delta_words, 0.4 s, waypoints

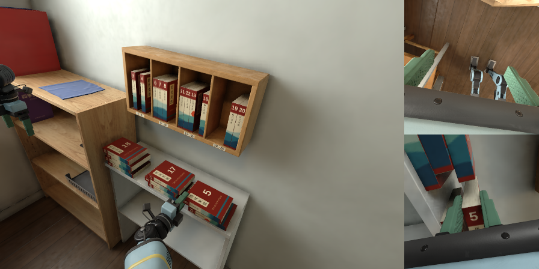R 4 628 529, 50 2 87, 2 -100 1, 26. L -679 463 670, 0 100 0, 93 0 -36, 110. Base. Camera 685, 6 52 85, 99 -12 0

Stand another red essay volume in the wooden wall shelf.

R left 83 up 115 away 13 tipaway 5 tipleft 7 close 26 L left 1 B500500500
